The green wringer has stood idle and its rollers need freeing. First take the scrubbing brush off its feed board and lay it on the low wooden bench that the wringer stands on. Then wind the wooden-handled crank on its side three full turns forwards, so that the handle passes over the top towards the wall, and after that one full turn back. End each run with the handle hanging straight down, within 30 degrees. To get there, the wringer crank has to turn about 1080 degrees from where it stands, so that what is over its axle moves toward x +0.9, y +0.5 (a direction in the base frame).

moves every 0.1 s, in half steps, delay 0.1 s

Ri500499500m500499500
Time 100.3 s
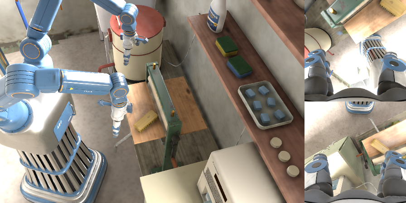C553 R475755420500600500525500597115t500428616i515570618m485570618e404675402 L480751517500600500475500403115t500572616i515429617m485429617e410665529

Ri500498500m500498500
Ri500486505m500486505
Ri500486504m500486504
Ri500486504m500486504
Ri500486503m500486503
Ri500486502m500486502
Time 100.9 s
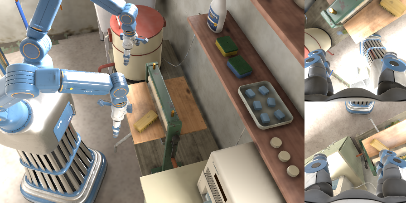C553 R475755420500600500525500597106t500428616i515557622m485557622e404675402 L480751517500600500475500403115t500572616i515429617m485429617e410665529

Ri500486501m500486501
Ri500486500m500486500
Ri500486499m500486499
Ri500486499m500486499
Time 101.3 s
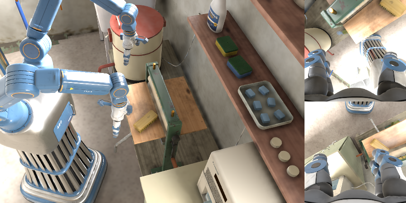C553 R475755420500600500525500597091t500428616i515542623m485542623e404675402 L480751517500600500475500403115t500572616i515429617m485429617e410665529

Ri500486498m500486498
Ri500488497m500488497
Li500501500m500501500
R497500500503504500500i500494497m500494497 L500498494500504500500t500495500i500506500m500506500
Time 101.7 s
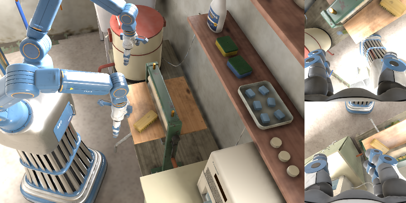C553 R475755420500600500525500597078t500428616i515529621m485529621e404675402 L480751517500600500475500403115t500572616i515429617m485429617e410665529

R497500500504510501500i500495497m500495497 L502496486500512503500t500488500i500512500m500512500
R496500499507520501500 L504494477503522505500t500488500i500512500m500512500
R494502500510528501500 L506492468505530507500t500489499i500511499m500511499
R492502501512530502500 L508492462505534507500t500490499i500511499m500511499
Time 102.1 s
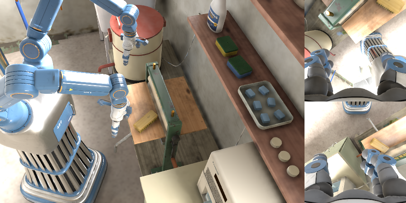C553 R474755420500600504536496593071t500428616i515522618m485522618e403675400 L481751513497600502463501407098t500561616i515441618m485441618e413666527

R492502501513532503500 L508490460505536507500t500489500i500511500m500511500
R492504501515534504500 L508490460505538507500t500498500i500502500m500502500
R493504499515534504500 L508490460505538507500t500492500i500506500m500506500
R493502499513532506500 L506492458505536507500t500496500i500504500m500504500
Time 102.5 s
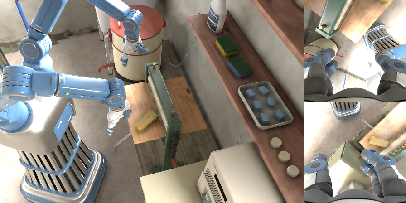C553 R473756421500599514558488581071t500428616i515522618m485522618e402674398 L482749505493600507439501421081t500553616i515450617m485450617e418668523

R490502499512532507500 L507490461506536505500t500495500
R490504499512532507500 L507490461506536505500t500489499i500510499m500510499
R492502501514532509500 L507490461506536505500t500497500i500502500m500502500
R493502499512532510500 L508492460507538504500t500501500i500499500m500499500
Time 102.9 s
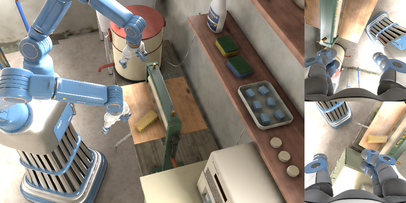C553 R471757420499597523574485565071t500428616i515522618m485522618e401674396 L484747497492599513422502438070t500547616i515454617m485454617e421669520

R491504498512532510500 L509492461509538505500
R490504499514532512500 L509490461509536505500
R490502499513532513500 L507492461507536504500i500499500m500499500
R490502499511532515500 L507492461507536501500
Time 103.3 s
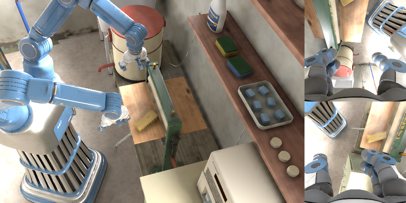C553 R469758420499595533589486544071t500428616i515522618m485522618e400675394 L486745488493598521407501462071t500547616i515454617m485454617e425671514

R490502499511530515500 L507490461507536501500
R491504498511530515500 L508490460509538502500
R491504498511530515500 L509492461510536501500
R491504498513530516500 L509492461508536499500
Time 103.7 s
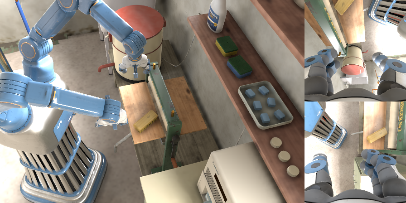C553 R467758420497591542598495517071t500428616i515522618m485522618e399675392 L488743478499596529400501493071t500548616i515454617m485454617e427673506

R490502499511530517500 L507490461508538499500
R490504499510528519500 L508490462508536499500
R490504497510528519500 L508492462508536499500
R490504497510528519500 L508492462508536499500
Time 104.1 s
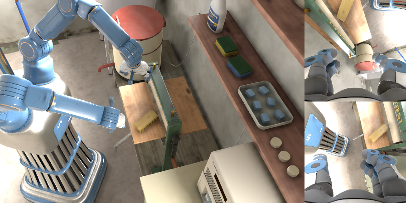C553 R465759420495586551600508495071t500428616i515522618m485522618e399676390 L490741470509594534402501521071t500548616i515454617m485454617e428674501

R491504498512528520500 L509490461508536496500
R491504498512528520500 L508490462508538496500
R490504497510526522500 L508490462508538496500
R488504498509524523500 L510492464508536496500e503504487
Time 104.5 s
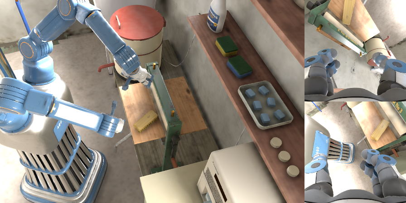C553 R463760419494581559594524476071t500428616i515522618m485522618e400678388 L492739461520591536412501548071t500548616i515454617m485454617e428675496

R491504498508524522500 L508492462507534495500e503504490
R493502499506520518500 L507494470505530497500
R493502499507514514500 L504494477504522498500
R494500498504508508500 L502496488503512497500
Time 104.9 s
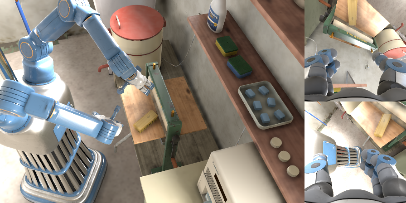C553 R462761419493576564585539464071t500428616i515522618m485522618e400678387 L493738454530589534425500566071t500548616i515454617m485454617e428675495

R498500499500504503500 L501498496
L500498500500502500500
hold
hold
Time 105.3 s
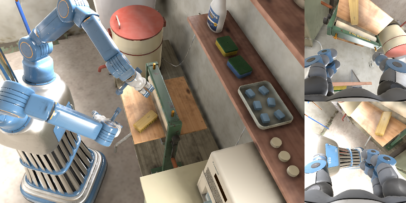C553 R461761418493575565582542461071t500428616i515522618m485522618e400679387 L494737453533588534429500570071t500548616i515454617m485454617e428675494

R498502499 L500502500
R497508500e500510500 L499510502e500510500
R499518502e500520500 L499520502e500520500
R500528500e500530500 L499526502e500530500
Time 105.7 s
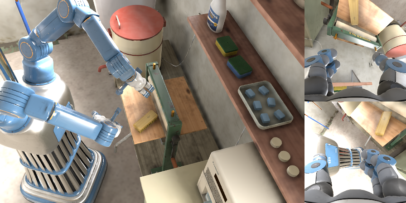C553 R461763418493575565582542461071t500428616i515522618m485522618e400681387 L494739453533588533429500570071t500548616i515454617m485454617e428677494

R500534500e500536500 L500534500e500536500
R500542500e502542501 L500542500e500542500
R500550500e503546500 L498550499e501544498
R499552502e504546498 L498552499e501544498
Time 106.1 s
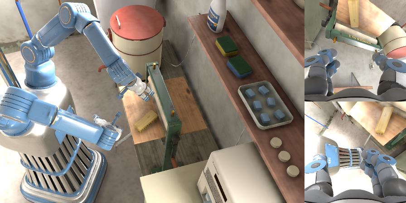C553 R461772418493575565582542461071t500428616i515522618m485522618e401690387 L494748453533588533429500570071t500548616i515454617m485454617e428686494

R497544500e501542498 L500544500e500542500
R498538499e500540500 L499538502e500540500
R500538500e500540500 L499538502e500540500
R499538502e500540500 L499538502e500540500
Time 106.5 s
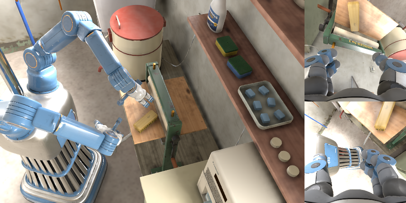C553 R461781418492575565582542461071t500428616i515522618m485522618e401697387 L494757453533588533429500571071t500548616i515454617m485454617e429693494

R500540500e500540500 L500540500e500540500
R500538500e500540500 L498538499e500540500
R500540500e500540500 L497540500e500540500
R497540500e500540500 L499540502e500540500
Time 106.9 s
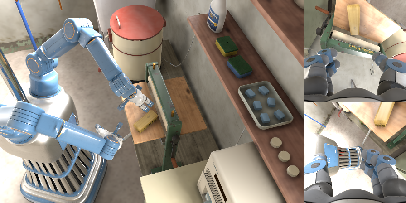C553 R461790418493575565582542461071t500428616i515522618m485522618e401708387 L494766453533588533429500571071t500548616i515454617m485454617e429704494

R497538500e499540502 L500538500e500540500
R500538500e500540500 L500538500e500542500
R500540500e500542500 L497540500e500542500
R500542500e500542500 L499542502e500542500
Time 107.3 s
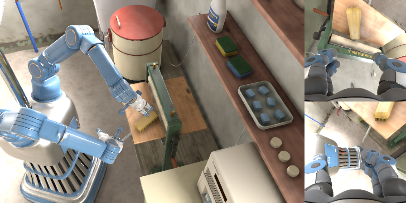C553 R461799418493575565582542461071t500428616i515522618m485522618e401717387 L494775453533588533429500570071t500548616i515454617m485454617e429713494

R499542502e500542500 L500542500e500542500
R499540502e500542500 L500540500e500542500
R498540499e500542500 L500538500e500542500
R498540499e500542500 L500540500e500542500
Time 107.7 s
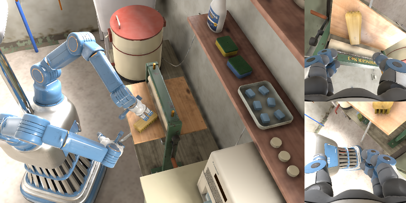C553 R461809418492575565582542461071t500428616i515522618m485522618e401726387 L494785453533588533429500570071t500548616i515454617m485454617e429722494

R500540500e500542500 L497540500e500542500
R500542500e500542500 L497542500e500542500
R499540502e500542500 L500542500e500542500
R499538502e500540500 L500540500e500542500
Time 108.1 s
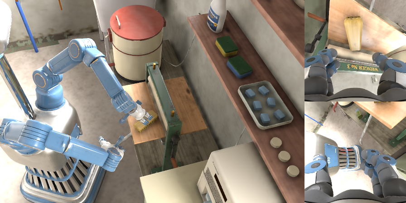C553 R461817418493575565582542461071t500428616i515522618m485522618e401733387 L494793453533588533429500570071t500548616i515454617m485454617e429729494

R500532500e499538502 L500532500e499540502
R500524500e496532502 L499522502e497534500
R500514500e497520500 L499514502e497522500
R499506502e500508500
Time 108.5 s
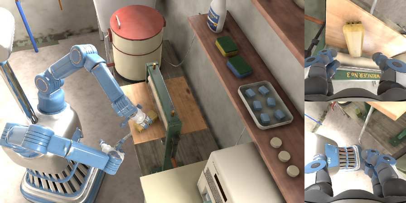C553 R461824418493575565582542461071t500428616i515522618m485522618e400741387 L494800453533588534429500570071t500548616i515454617m485454617e428738494

Re503500500
hold
R498502499
hold
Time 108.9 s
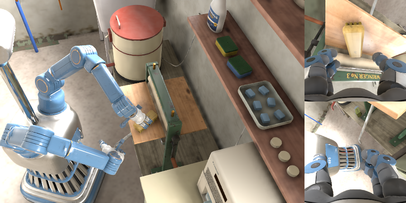C553 R461825419493575565582542461071t500428616i515522618m485522618e400742387 L494801453533588533429500570071t500548616i515454617m485454617e428738494

L500504500
R500500500503506503500 L505514504
R503500500503512505500 L508526509
R504500498502516510500 L511534512
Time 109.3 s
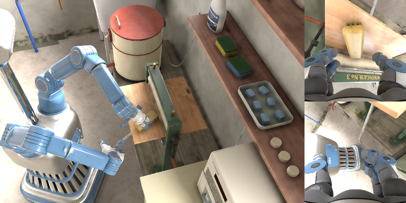C553 R461825418493575566581543460071t500428616i515522618m485522618e400742387 L494802453533588533429500570071t500548616i515454617m485454617e429739494

R506500500502520510500 L513536513
R506500500504522511500 L514536512
R504500498504522511500 L514534512
R504500498504518508500 L513532513
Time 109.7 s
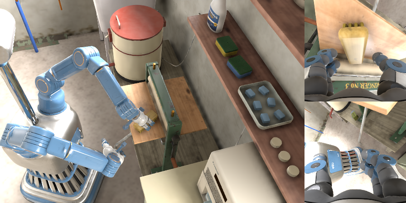C553 R463825418497573569571550450071t500428616i515522618m485522618e400742386 L497810456533588533429500571071t500548616i515454617m485454617e431741495

R503500500503512505500 L509528511
R502500501502506504500 L505516507
R500500500 L502506501
hold
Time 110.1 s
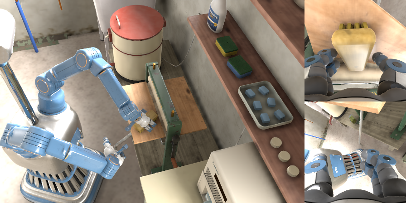C553 R463825418500571570563554445071t500428616i515522618m485522618e400742386 L499816458533588534429500570071t500548616i515454617m485454617e433743495

hold
hold
hold
R500500500502506501500 Lt500495500i500505500m500505500
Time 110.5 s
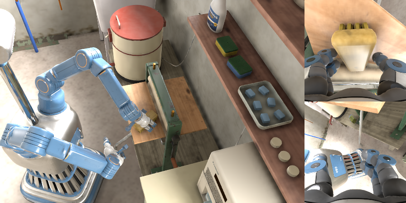C553 R463825418500571570563555445071t500428616i515522618m485522618e400742386 L499816458533588533429500570071t500548616i515454617m485454617e433743495

R503500500502512504500
R504500498504516508500 Lt500495500i500505500m500505500
R506502500504520511500 Lt500495500i500505500m500505500
R506502500505524512500 Lt500495500i500505500m500505500
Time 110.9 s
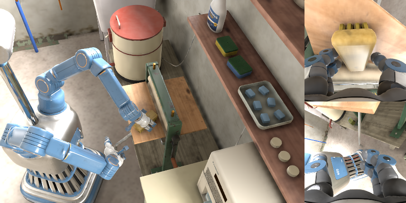C553 R464825418503570571557557441071t500428616i515522618m485522618e399742386 L499816458533588533429500570064t500544616i515458617m485458617e433743495

R507500501507526514500 Lt500495500i500505500m500505500
R508500499507526514500 Lt500495500i500505500m500505500
R510502498507526514500 Lt500495500i500505500m500505500
R510504498507528514500 Lt500495500i500505500m500505500
